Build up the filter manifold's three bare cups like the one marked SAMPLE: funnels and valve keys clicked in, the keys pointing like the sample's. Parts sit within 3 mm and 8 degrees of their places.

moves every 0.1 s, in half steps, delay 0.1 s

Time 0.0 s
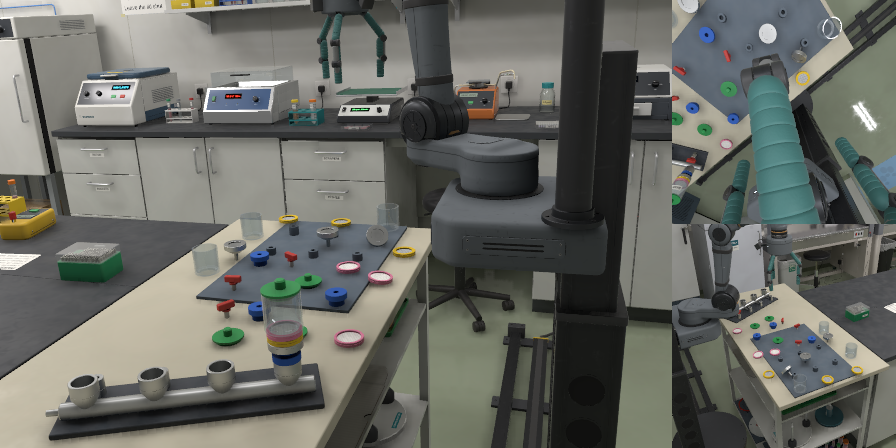C518 R504534612501600500530500595128e539479569

hold
R497496500500502500500
R490488499500504500460
R477500499500506500460
R461526495500510500460
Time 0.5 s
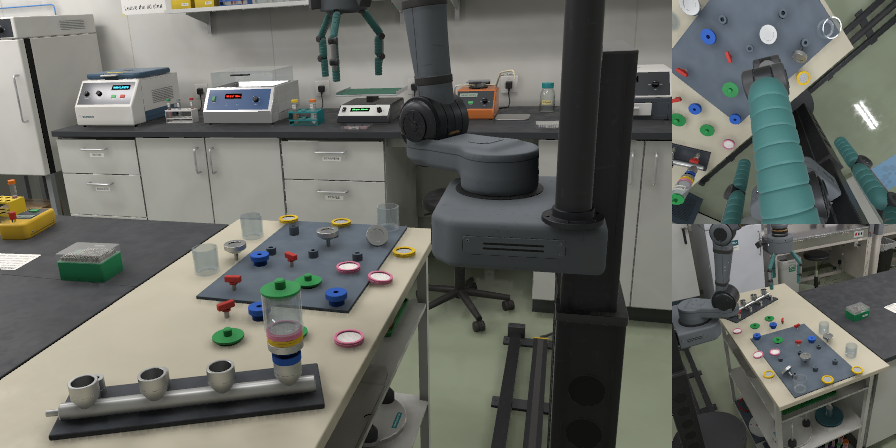C518 R503533612500600500532500595123e538480570

R449556495500514500460
R440574495500518500460
R439584494502520501460
R440586495502520501463
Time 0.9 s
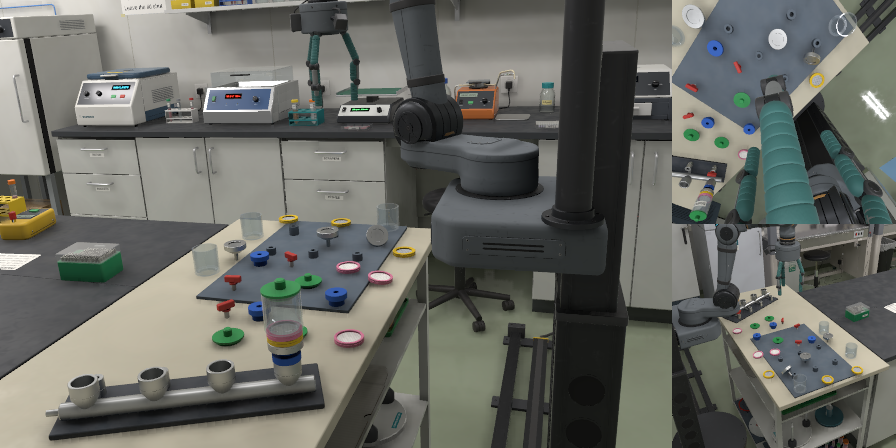C518 R492546612502600499543500591089e532480570

R443586495500520503500
R443588495500520503500
R443590495503518503500
R443590495503518503500
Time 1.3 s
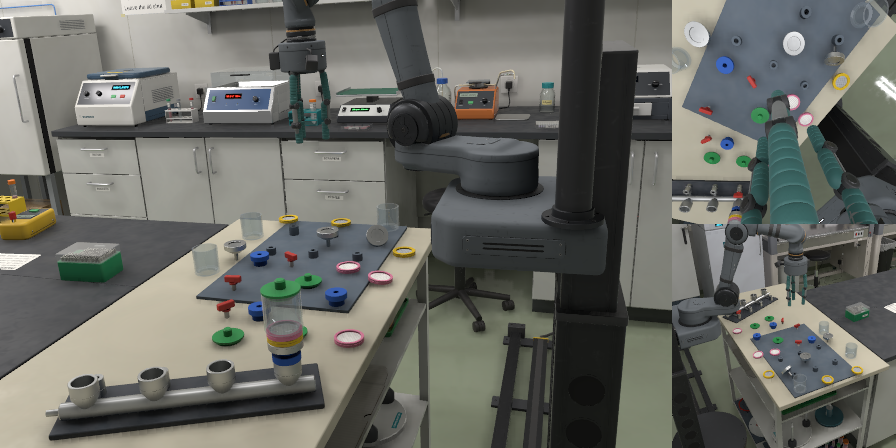C518 R479565611502600499555500583057e522482571

R443590495502520504500
R443590495500520503500
R443590495500520503500
R443590495503520503500
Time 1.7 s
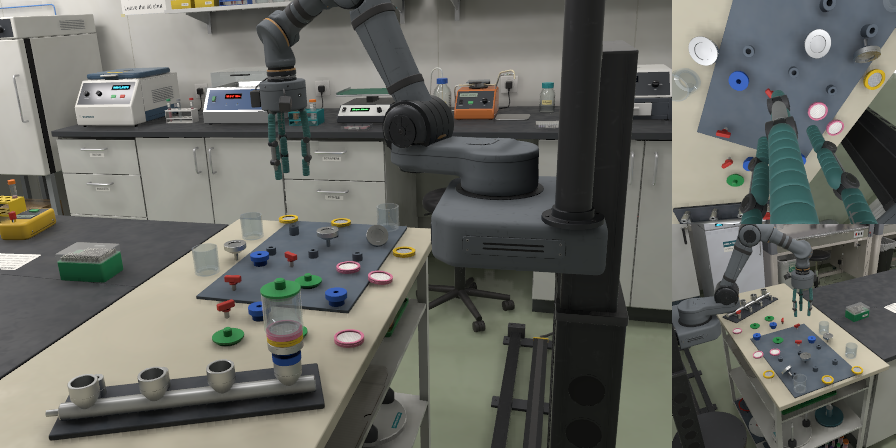C518 R467584610501600499566500575057e510486575

R444590497503520503500
R444588497500520503500
R444586497500518503500
R449582498503518503500
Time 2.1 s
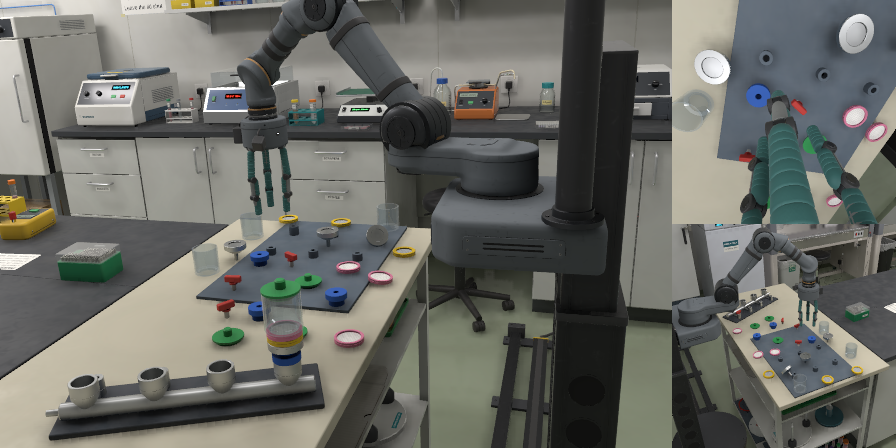C518 R455604609501600499577500564057e496496580

R459572496503516503500
R469558496502512504500
R480542498500508503500
R492526501
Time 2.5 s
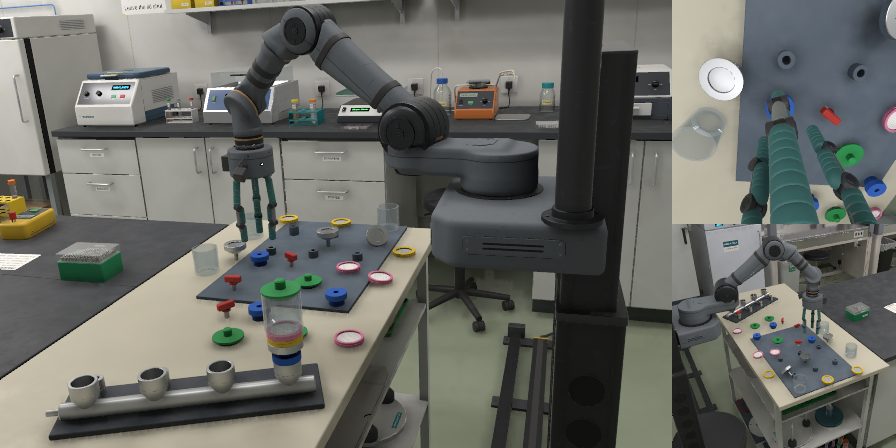C518 R447619608501600500583499555057e484507582

R499514502
hold
hold
R499500502
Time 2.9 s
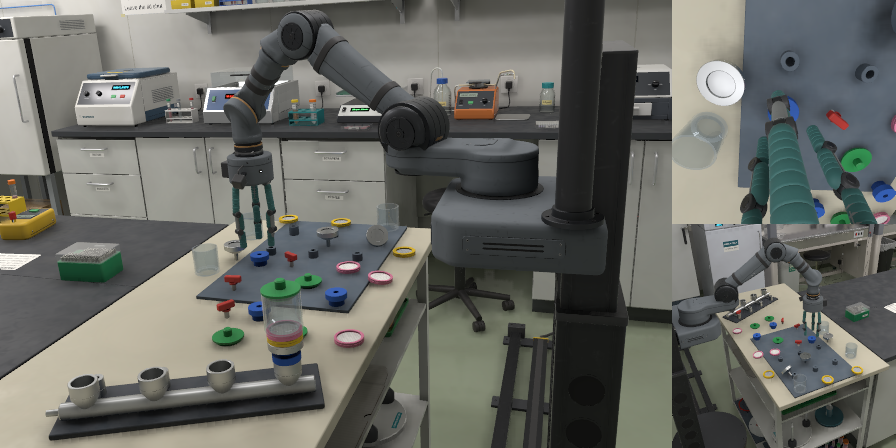C518 R447621608500600500584500555057e483508583

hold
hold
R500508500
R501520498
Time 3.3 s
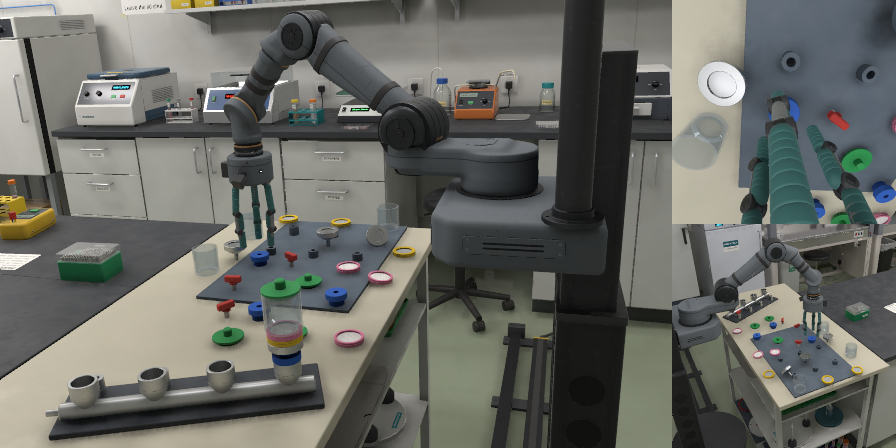C518 R447621608500600500584500555057e483509583

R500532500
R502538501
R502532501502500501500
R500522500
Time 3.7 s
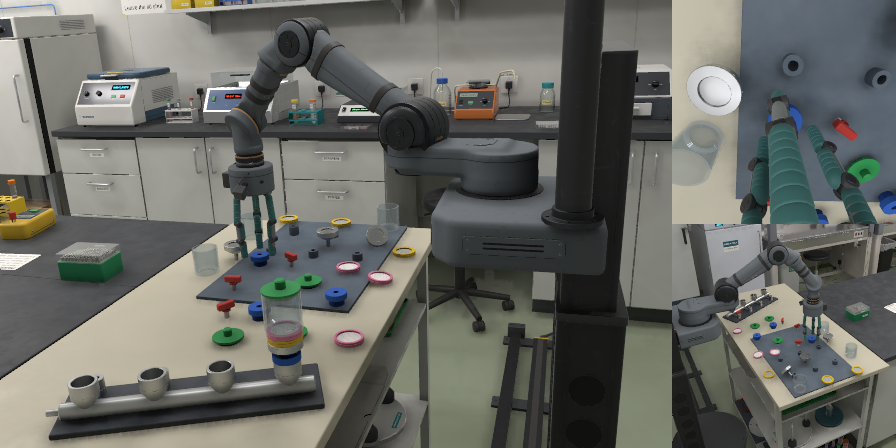C518 R447628609500600500584500555057e481512584

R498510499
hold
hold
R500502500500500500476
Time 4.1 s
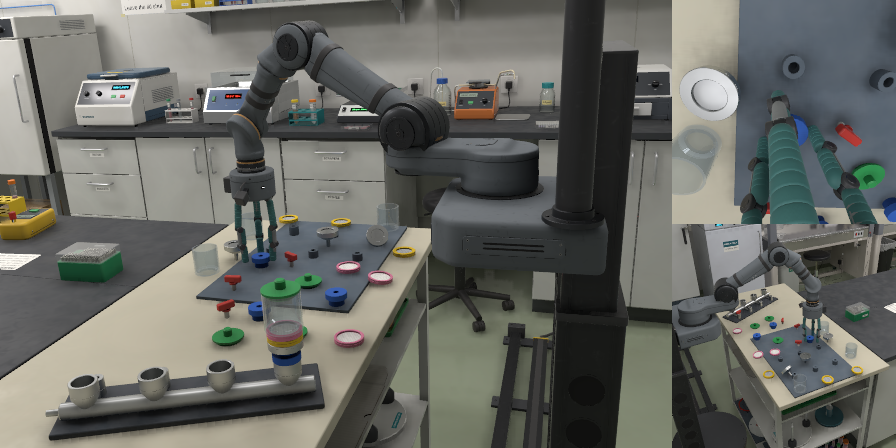C518 R447630608500600500584500555057e481513585

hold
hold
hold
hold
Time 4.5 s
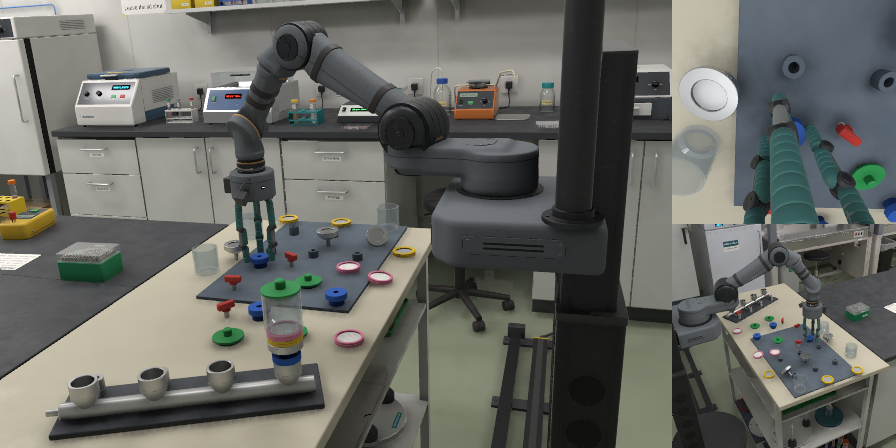C518 R447630608500600500584500555050e481513585

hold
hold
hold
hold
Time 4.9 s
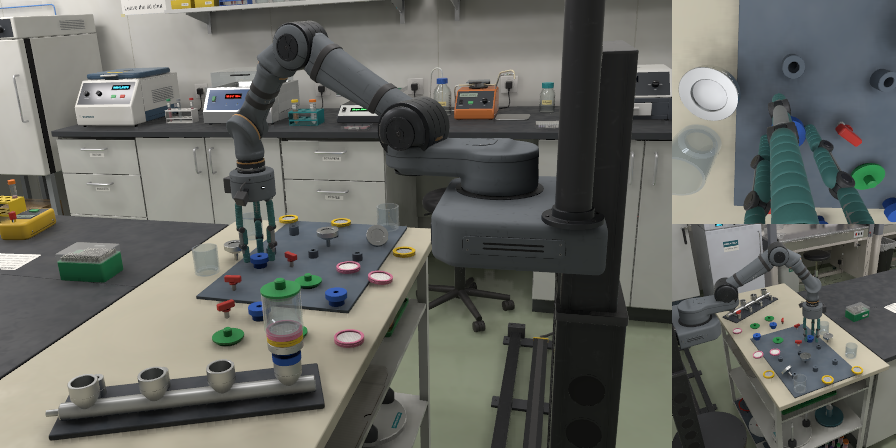C518 R447630608500600500584500555049e481513585

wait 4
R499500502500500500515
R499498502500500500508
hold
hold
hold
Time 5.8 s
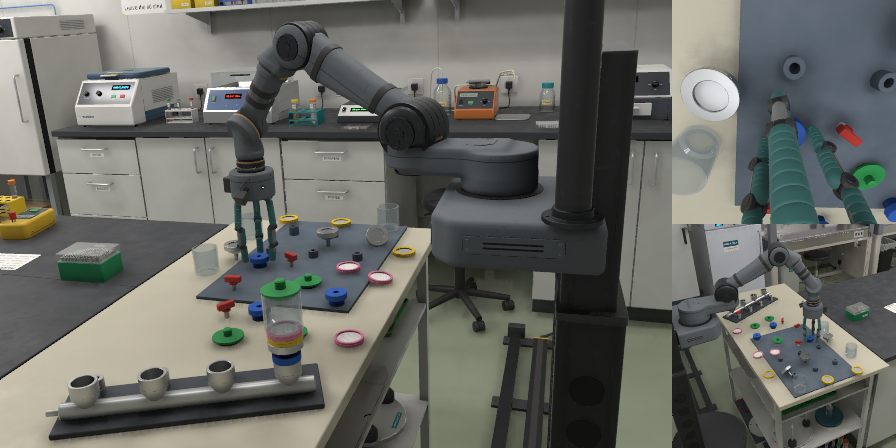C518 R447630609500600500584500555057e481513585

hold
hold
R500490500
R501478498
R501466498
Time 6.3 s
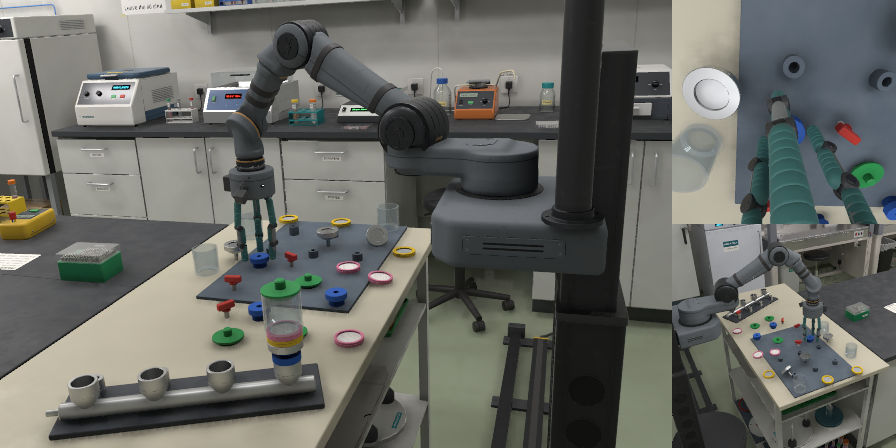C518 R447627608500600500584500555057e481512584

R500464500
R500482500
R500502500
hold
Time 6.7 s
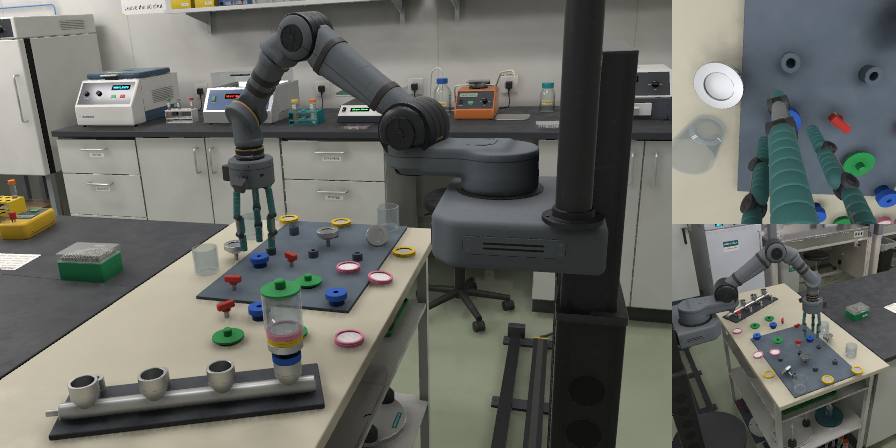C518 R447623608500600500584500555057e483509583

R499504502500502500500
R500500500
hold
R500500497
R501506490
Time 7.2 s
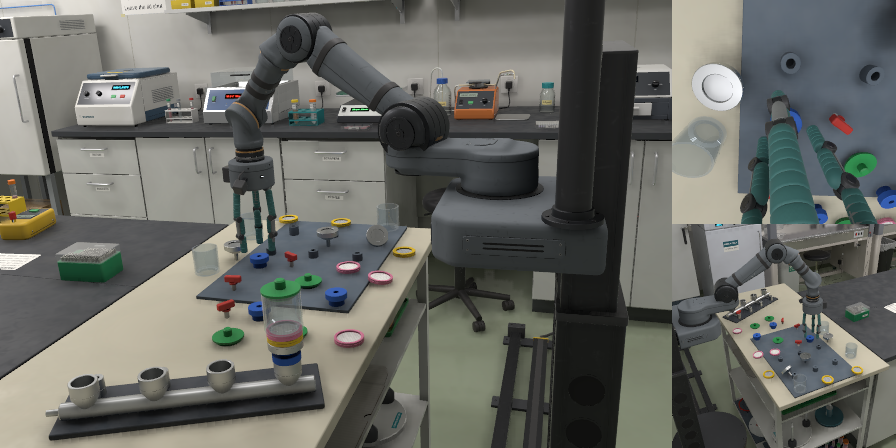C518 R447624608500600500584500554057e483510583

R502512483
R500520484
R499526492
R500524497
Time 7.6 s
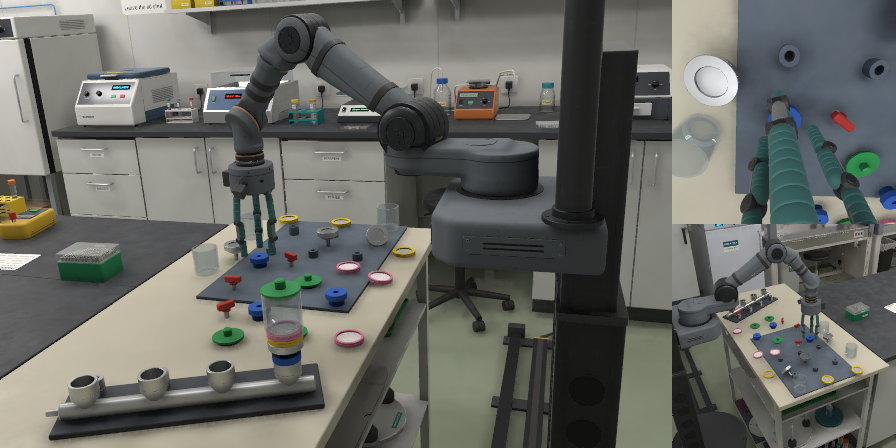C518 R447626606500600500584500554057e481510582

R501516498
hold
R500502500
hold
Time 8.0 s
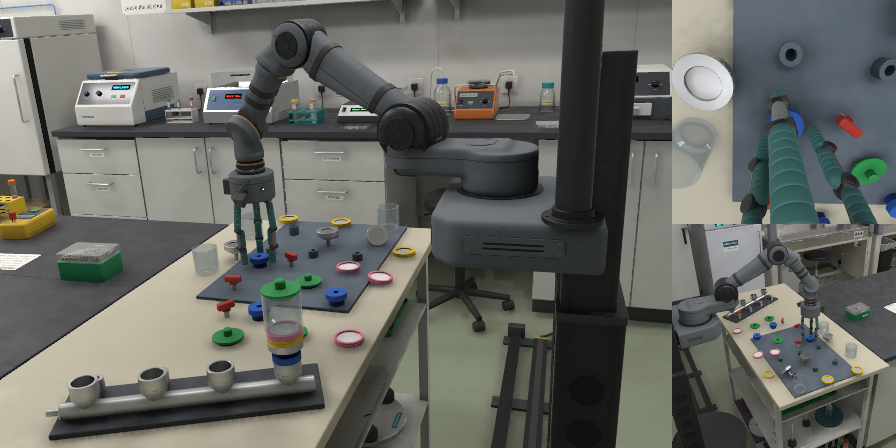C518 R447630605500600500584500554057e480512583

R502500501500500500477
R502500501
hold
hold
hold
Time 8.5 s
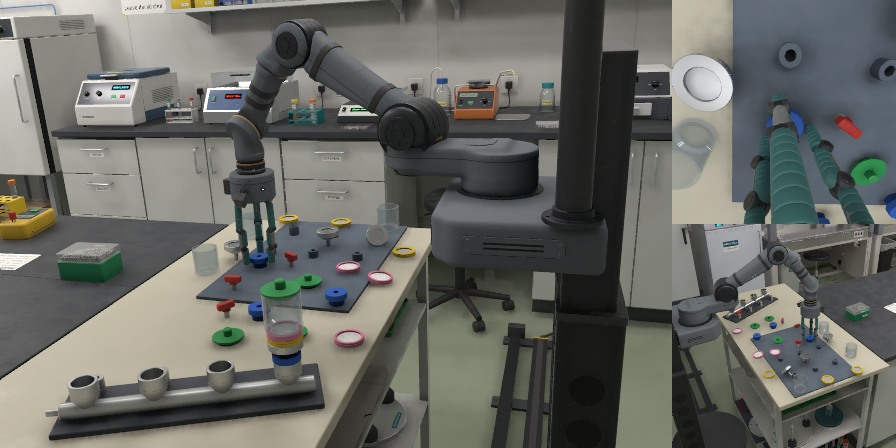C518 R447630605500600500584500554046e480512583

hold
hold
hold
hold
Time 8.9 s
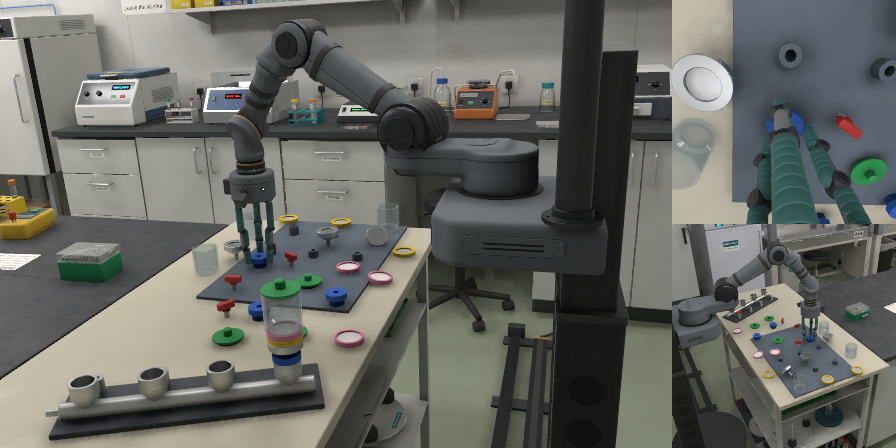C518 R447630605500600500584500554041e480512583

hold
R500488500
R498476496
R495460482
R489450464
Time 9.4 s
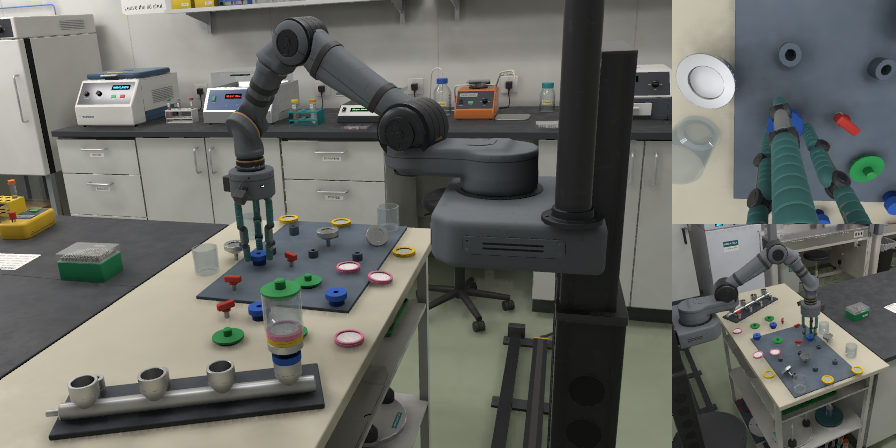C518 R447628605500600500584500554041e481511582

R484452449
R482462439
R485478450
R489488470
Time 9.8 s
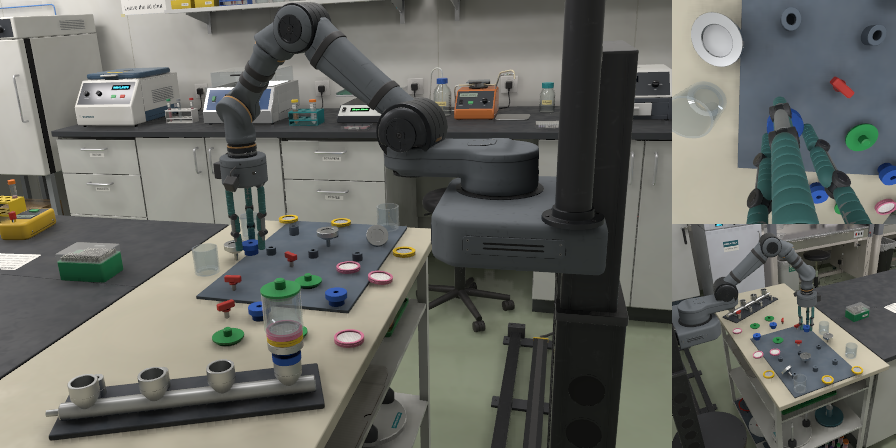C518 R444618595500600500584500554041e482504573

R495496488
hold
hold
hold
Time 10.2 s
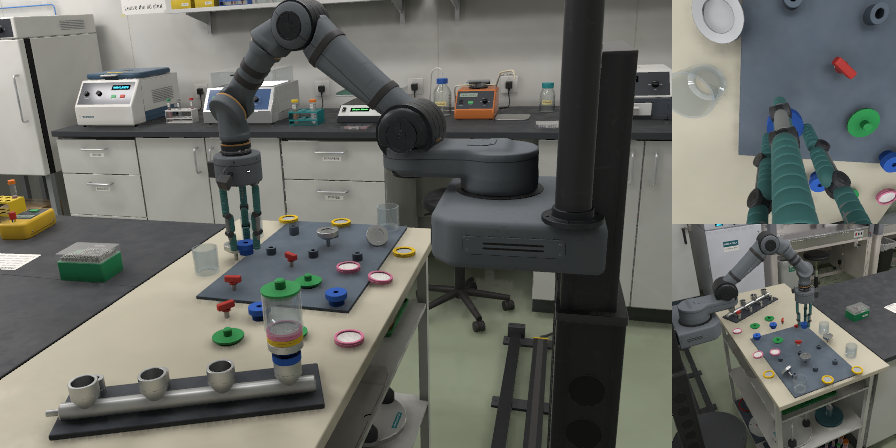C518 R443616591500600500584500554041e482503570

B500503500
B500513500
B501527500
B501540500
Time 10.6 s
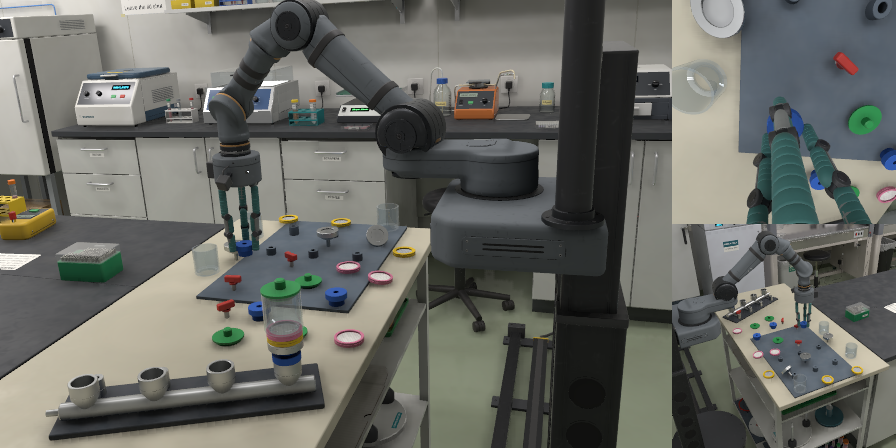C518 R441616587500600499584501554041e480503566

B501551500
B501558500
B501562500
B501561500
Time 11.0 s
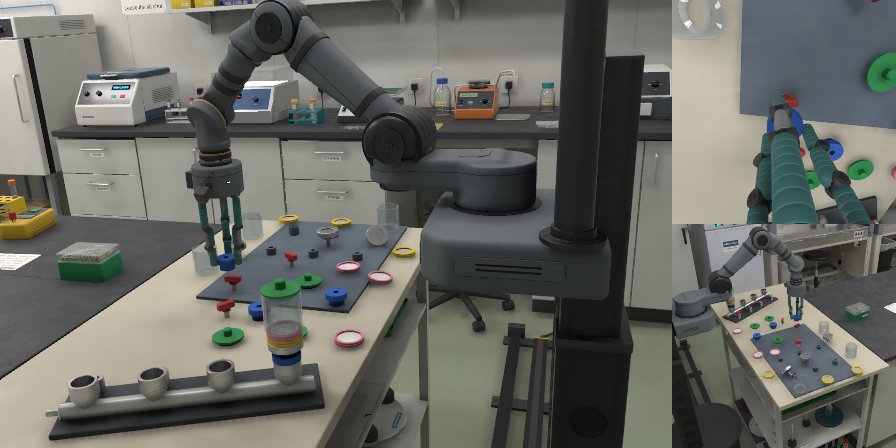C518 R434616567500600500584500554041e475503549

B501557500
B501549499
B501539499
B501527500
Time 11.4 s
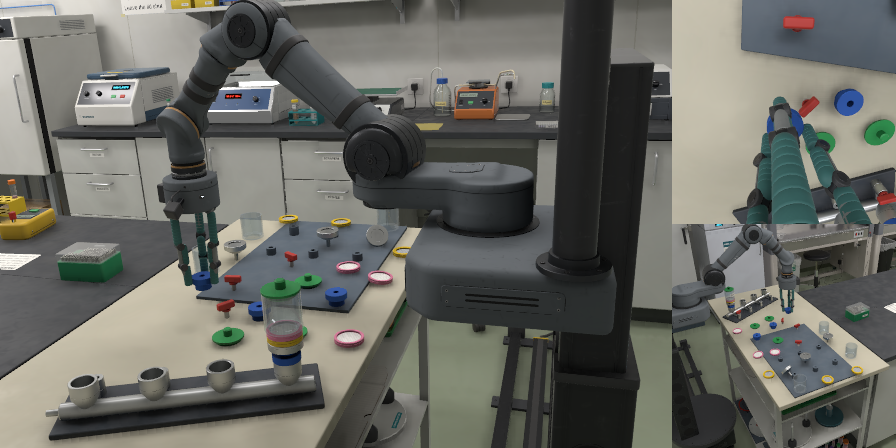C518 R427616544500600501584500554041e467503525

B500513500
hold
hold
hold
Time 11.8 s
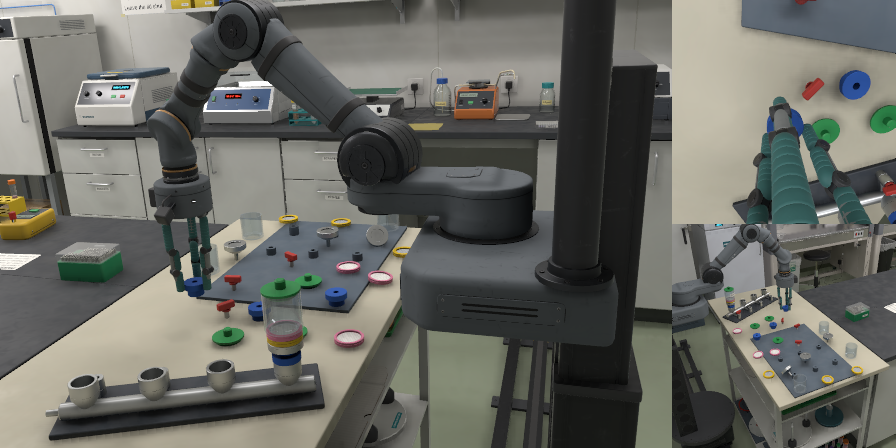C518 R426616539500600500584500554041e465503518

hold
hold
hold
hold
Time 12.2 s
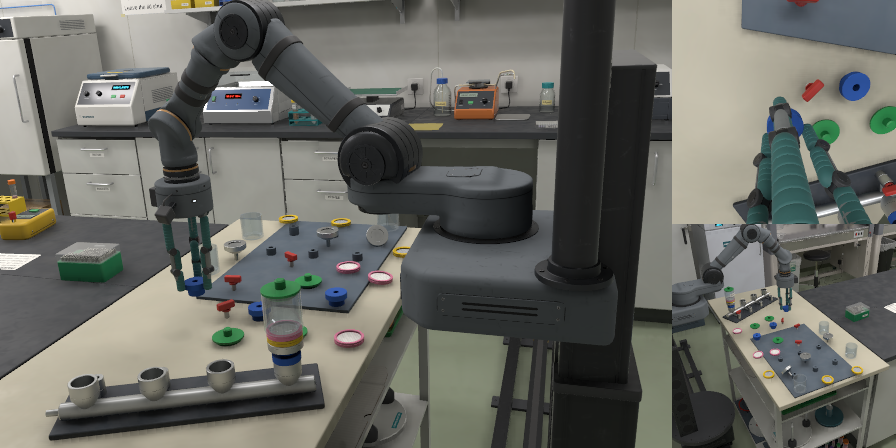C518 R426616540500600500584500554041e465503519

R498488496
R495476485
R487468457503498500500
R481468430506498500500
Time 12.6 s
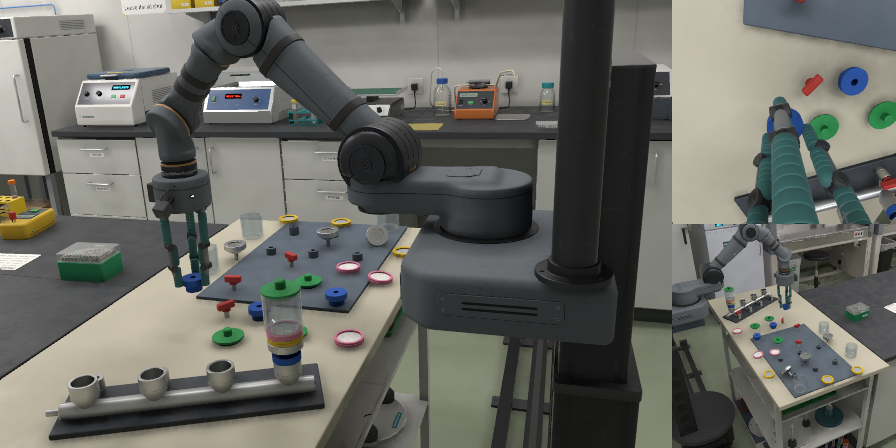C518 R425613537500600500584500554041e466502517

R474470411507498501500
R471476403506498500500
R469480399506496500500
R468482397506496500500
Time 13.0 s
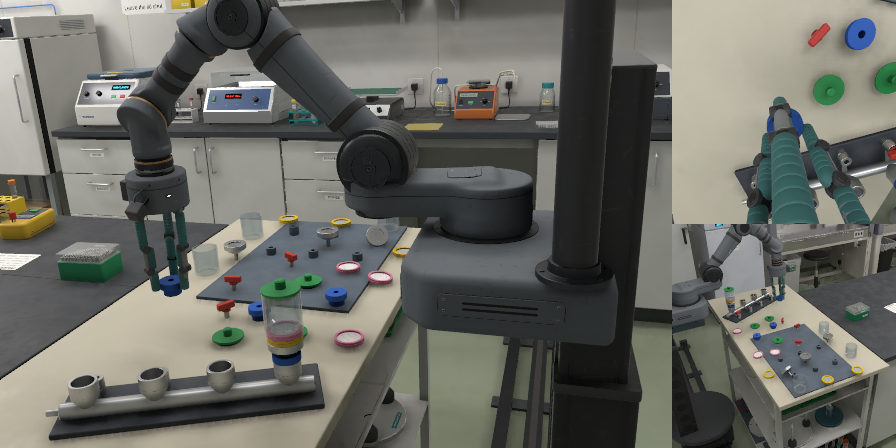C518 R419607518499600505583498555041e465498503

R469482396506498500500
R470484397504498501500
R471486400504498501500
R469486399504496501500
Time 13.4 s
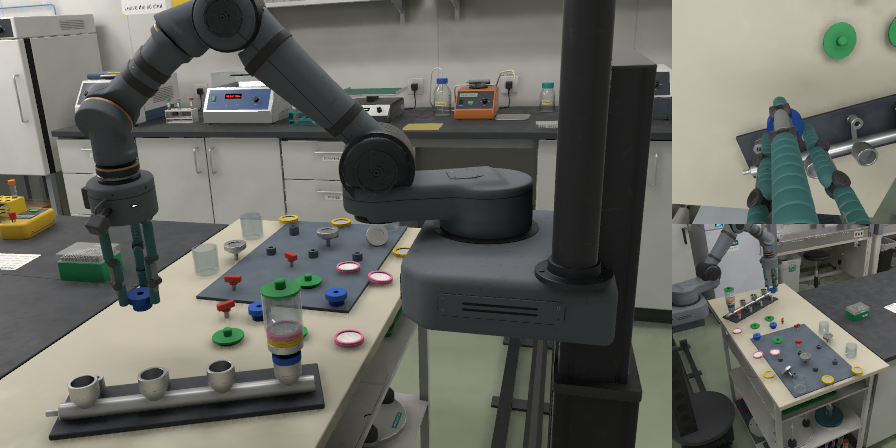C518 R412603496499600509582496557041e463498487

R469488399507496501500
R469492396
R471494403504498501500
R474498414504498501500
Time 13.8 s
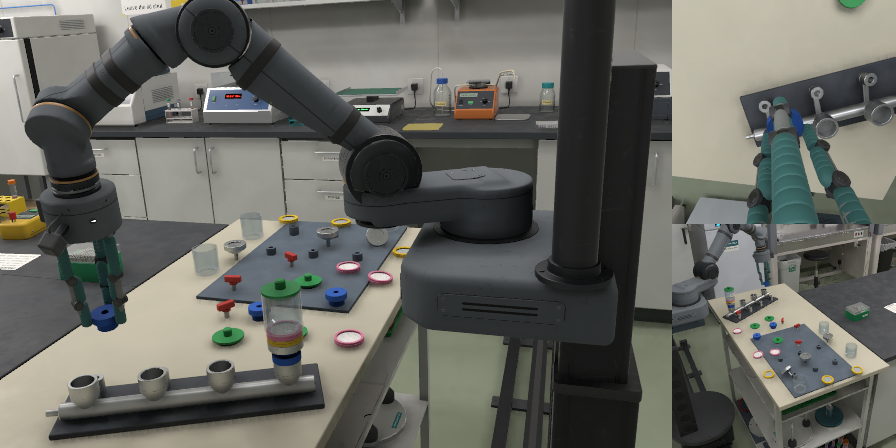C518 R405601474499599514581493558041e459502472

R478506428504498501500
R482516442503498503500
R486524464502498501500
R493530483
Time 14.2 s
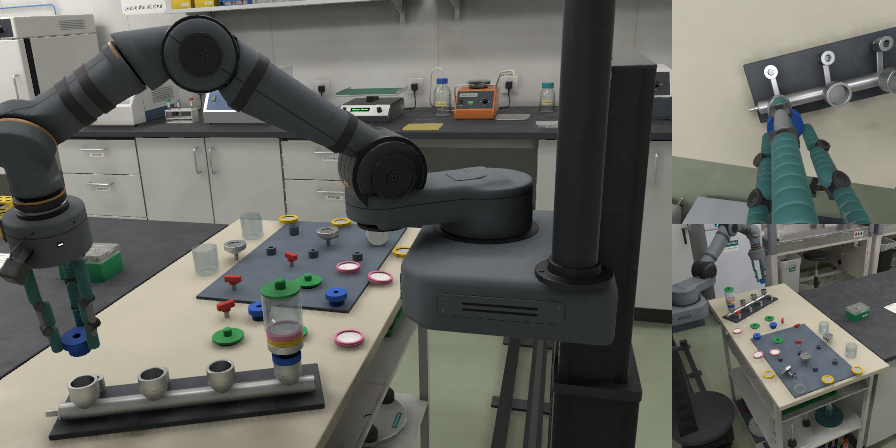C518 R400603460498599517580492559041e456508461

R497524497
R499516502
hold
hold
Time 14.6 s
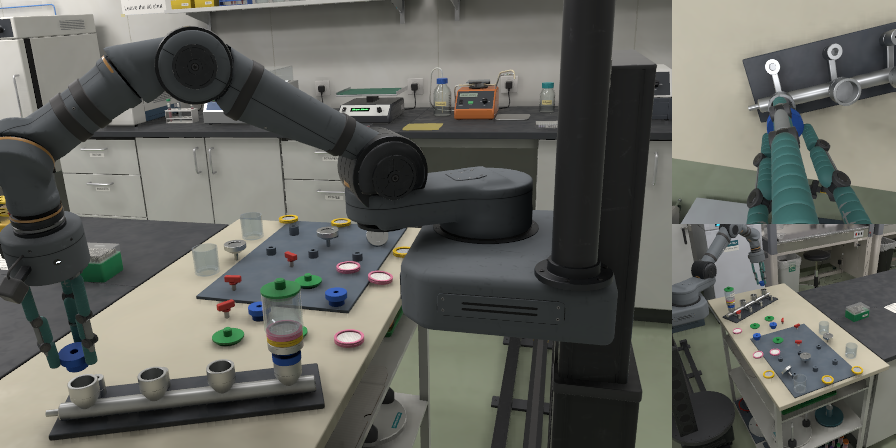C518 R400608459498599517580492559041e454511459

hold
R499508504502500501500
R499514507
R499518507
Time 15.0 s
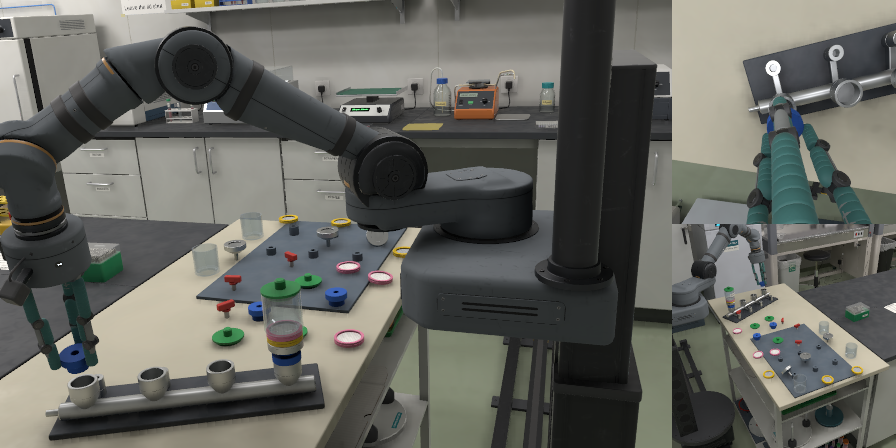C518 R400609459497598517580492559041e454511459

R499518504
R499514502
R500508500
hold
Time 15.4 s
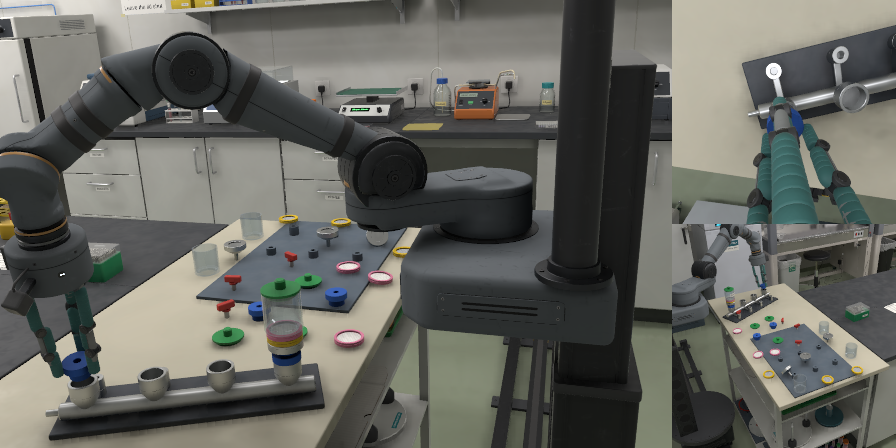C518 R399612460497598517580492559041e453513459

hold
hold
R499504502
R499508502501500498500
R499510502
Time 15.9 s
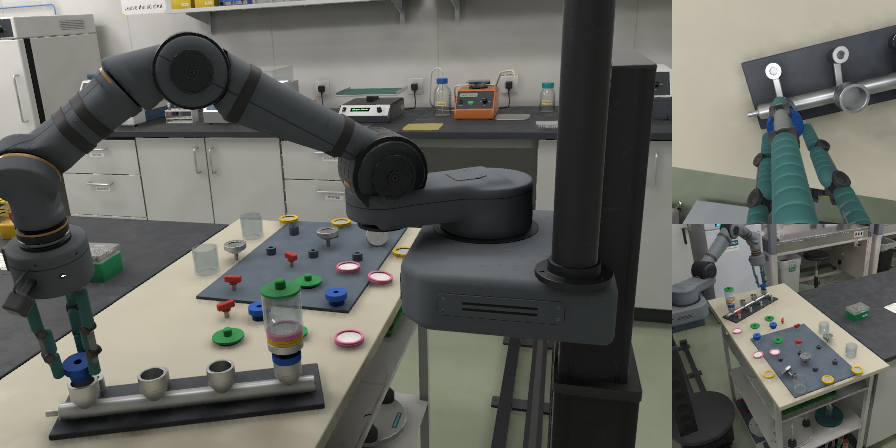C518 R399613460497598517580492559041e452514459

R500510500
R498506496
R501502493
R501502496499500502500
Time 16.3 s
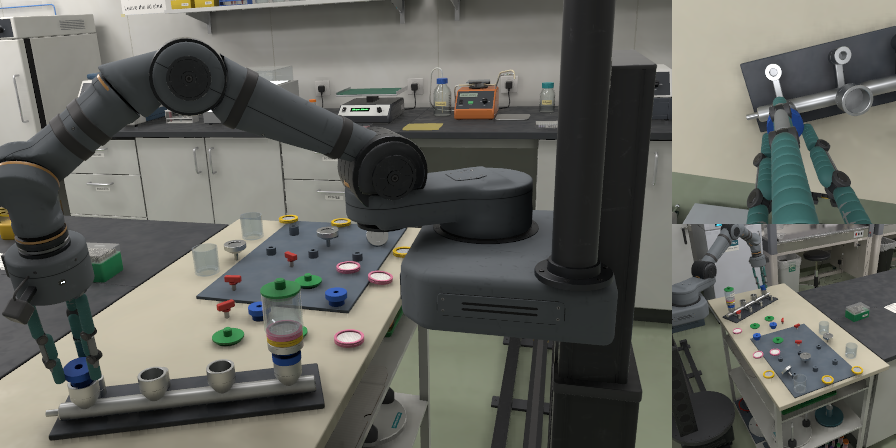C518 R399614460498598518580491559041e452515459

R501504498494500500500
R499504502486500498500
R499506504480500496500
R499506504479498497500
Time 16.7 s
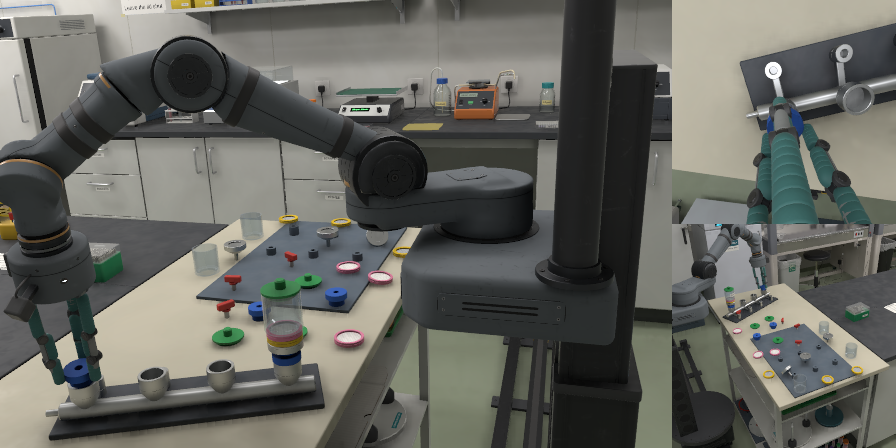C518 R399615460498599513580494559041e452514461

R499502504483500498500
R499500502490500499500
hold
hold
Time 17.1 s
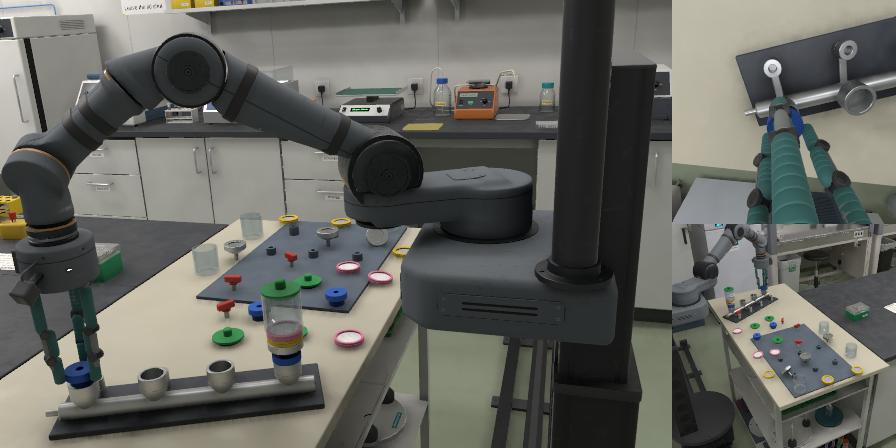C518 R399616461499600501580500560041e451513468

R500506500
R500512500
R500514500
R500508500500500500514
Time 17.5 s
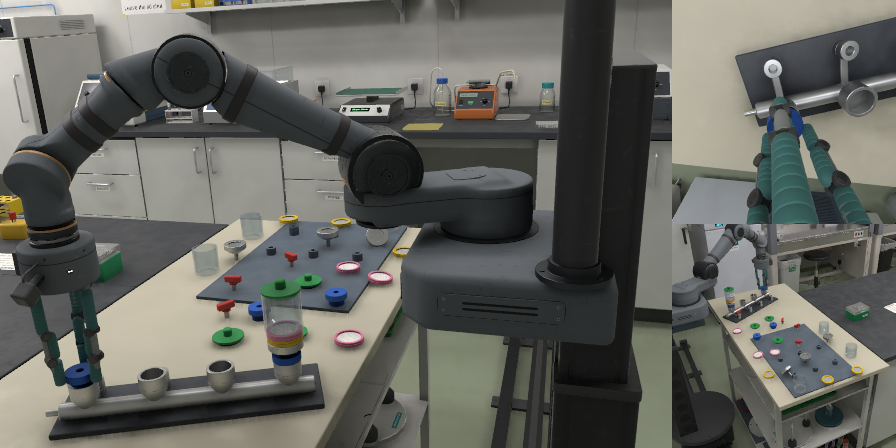C518 R399617461499600501580500560041e451514468

hold
R500500500
hold
hold
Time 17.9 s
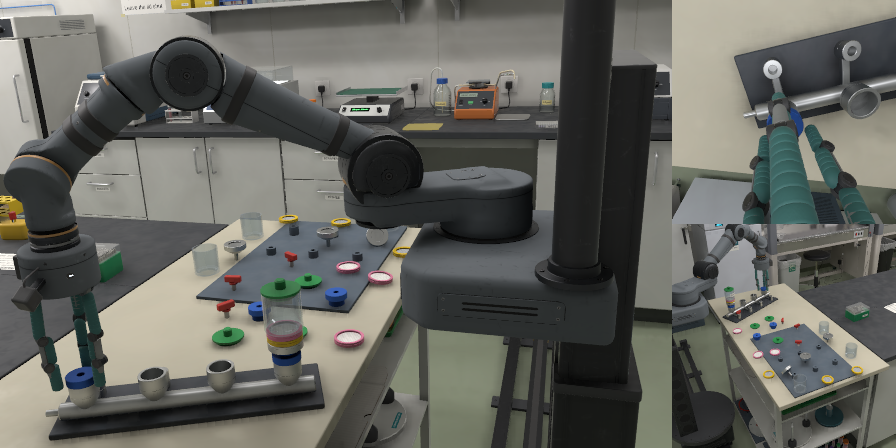C518 R399618461499600501580500560055e450514468

hold
R500488500
R500474503
R508462512
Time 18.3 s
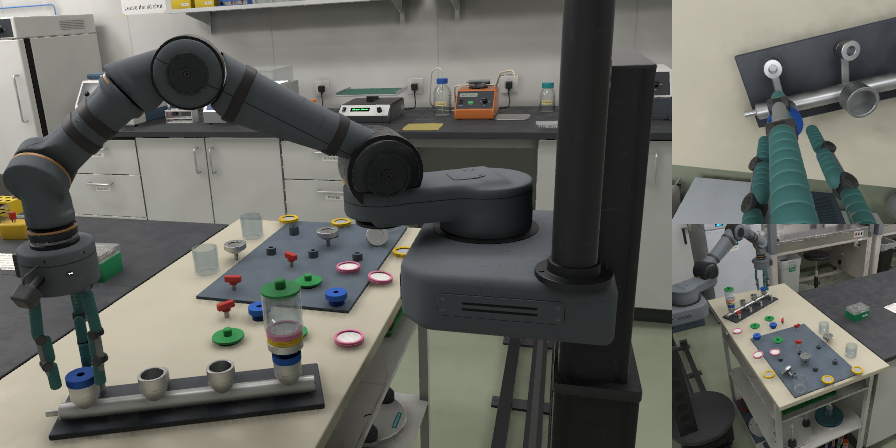C518 R399616461499600501580500560055e451514468

R519460527500500500504
R535470552
R549486575
R557498587
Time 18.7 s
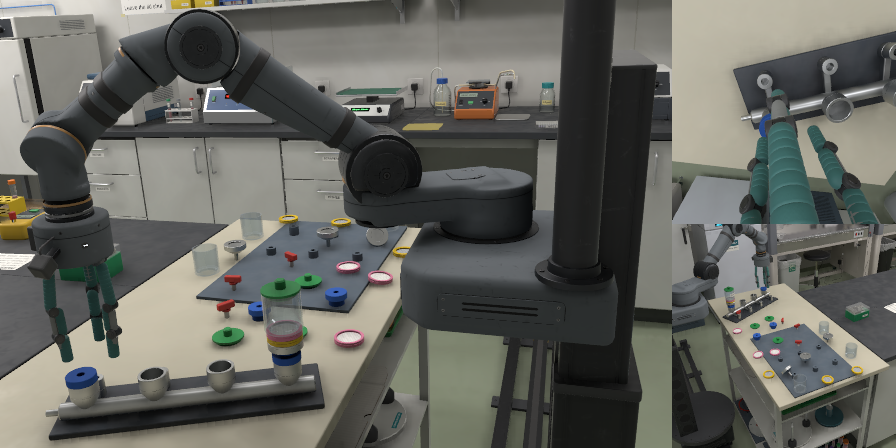C518 R405609469499600501580501560059e455506472

R558504588500500497500
R560508590500500497497
R558510588
R558512588
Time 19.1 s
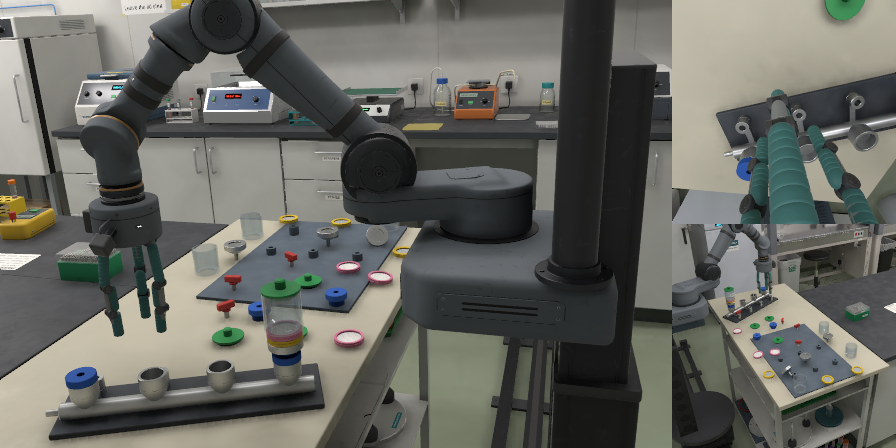C518 R418610488499600500580501561057e462498484

R558512588
R560512587
R560514587
R558516588
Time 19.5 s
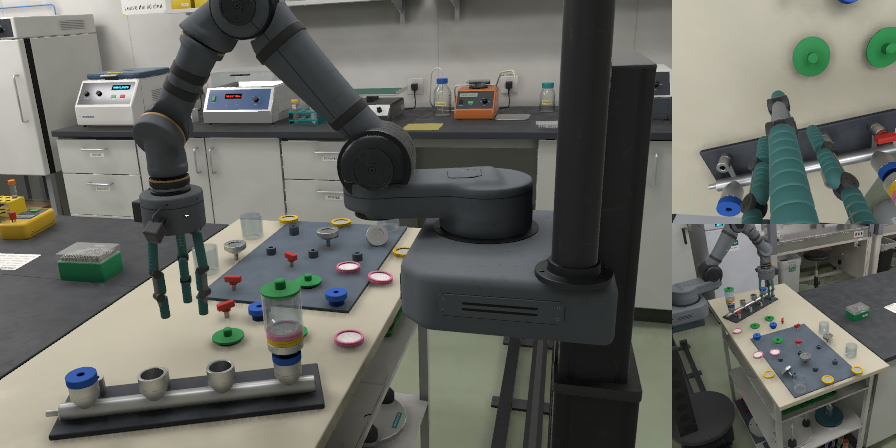C518 R430613506499600500580501561056e468494496

R560516590
R558516588
R558518585
R554520581
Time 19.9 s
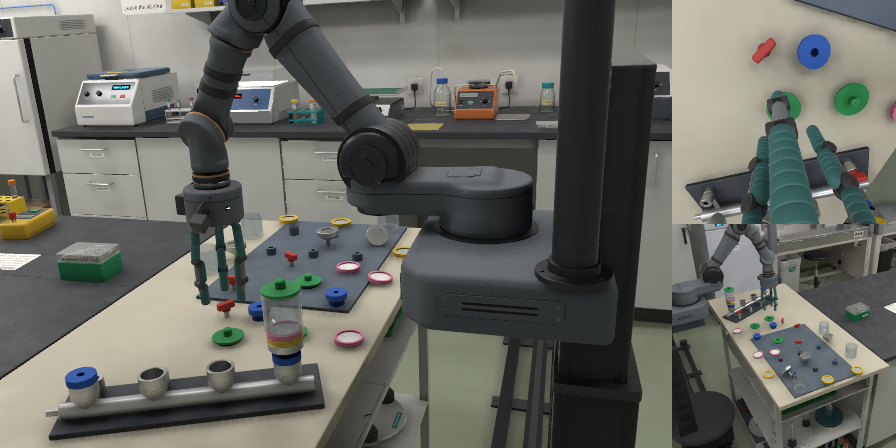C518 R443616525499600500580501561056e473493510

R549524575
R538528557
R527530539
R513526519
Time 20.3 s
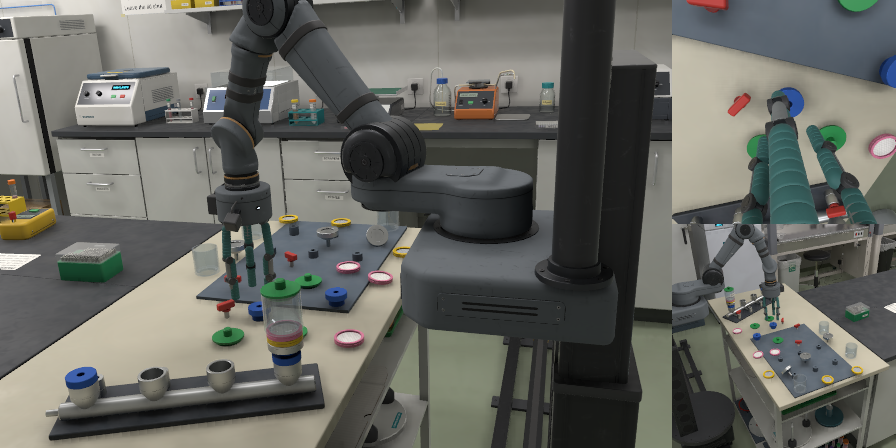C518 R453622539499600499580501561056e476495523

R505520507
R500510500
hold
R500500500
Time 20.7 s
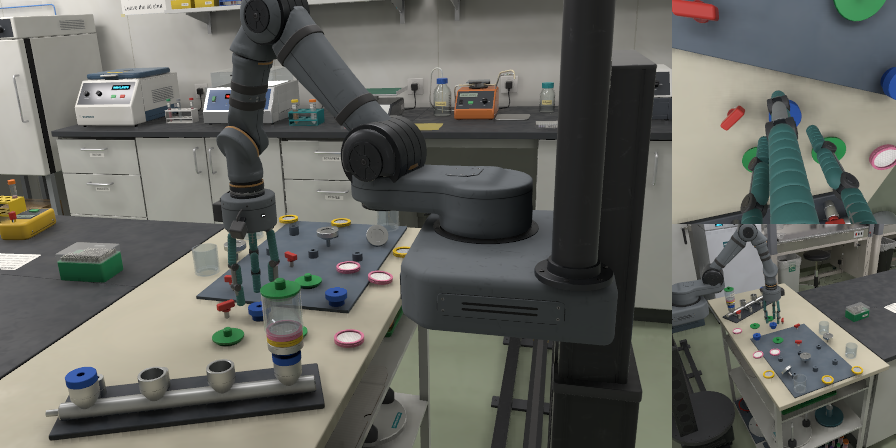C518 R454626541500600500580500561056e474498526

hold
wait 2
R501508498
R501518498
R501524498
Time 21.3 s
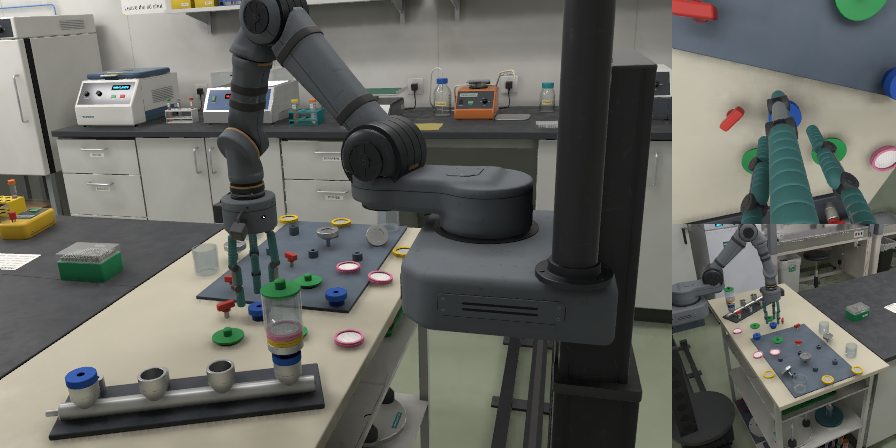C518 R454627541500600500580500561056e474498527

R500526500
R500520500
R500512500
hold
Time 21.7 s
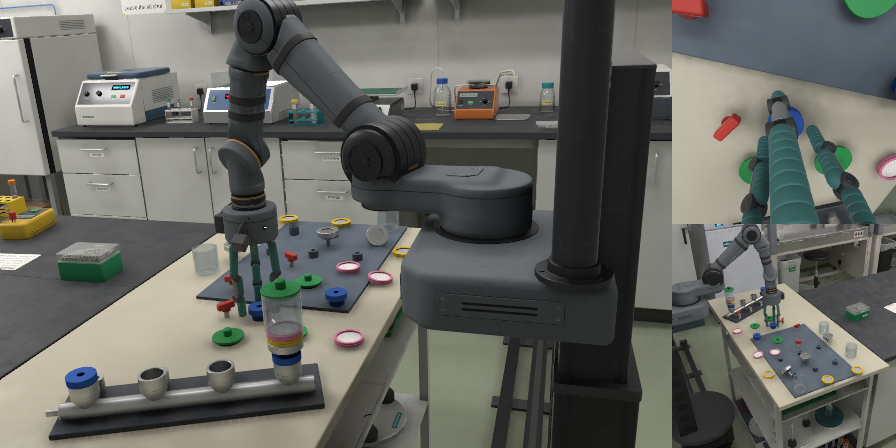C518 R454632541500600500580500561056e471502528

hold
hold
R500500500501500498477
hold
R500502500500500500500
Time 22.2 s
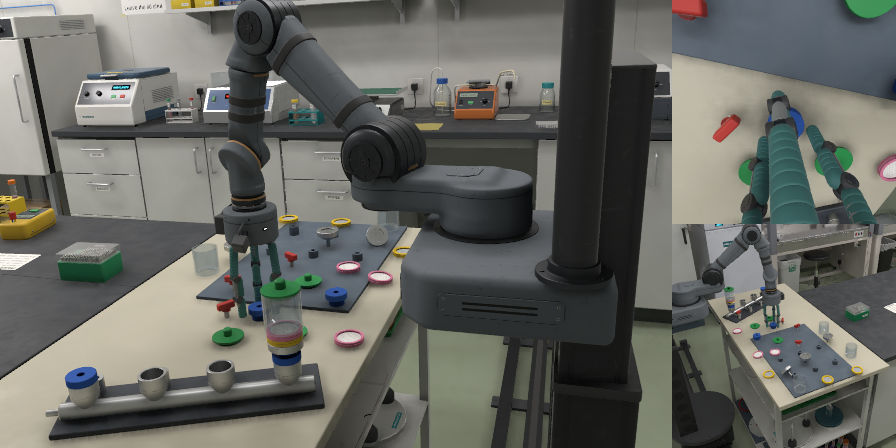C518 R454632541500600500580500561056e471502528

hold
hold
hold
hold
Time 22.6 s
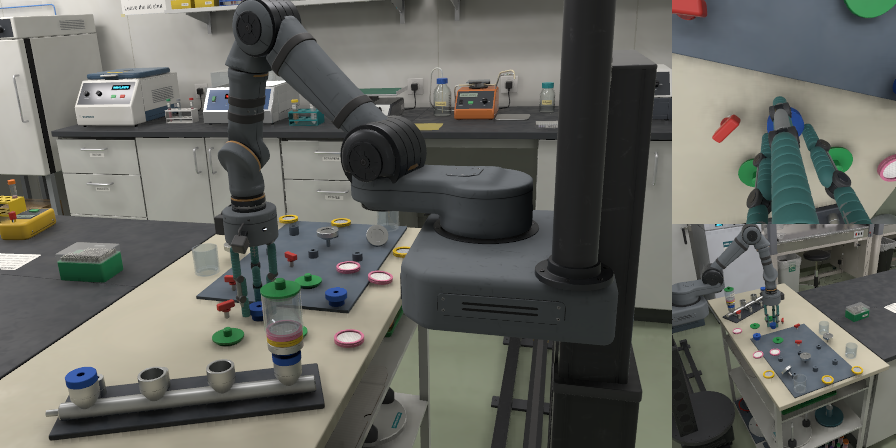C518 R454632541500600500580500560042e471503528

hold
hold
hold
R500490500
R498476499
